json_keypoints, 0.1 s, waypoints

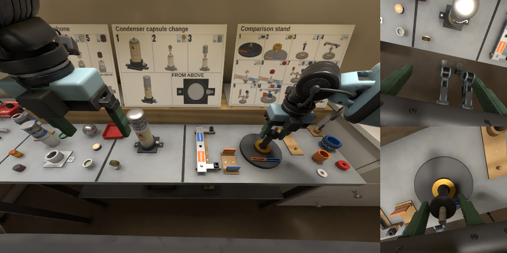R 495 -282 108, 1 1 -100, -8 -100 -1, 53. L 383 199 261, 0 0 -100, 0 -100 0, 110. Base. Head 1 49. Camera 217 1 466, 66 1 -75, 2 -100 0
{"right": {"points": [493.1, -283.3, 228.3, 497.7, -246.2, 108.6, 491.7, -318.7, 108.0]}, "left": {"points": [383.2, 199.9, 381.4, 383.0, 134.5, 261.7, 383.1, 264.5, 261.1]}, "base": [0.0, 0.0, 0.000], "head": [0.018, 0.851]}

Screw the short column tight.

{"right": {"points": [493.3, -282.9, 228.3, 479.6, -249.3, 108.3, 509.5, -315.6, 108.4]}, "left": {"points": [383.2, 199.9, 381.5, 383.0, 134.4, 261.7, 383.1, 264.4, 261.2]}, "base": [0.3, 0.1, 0.000], "head": [0.021, 0.850]}
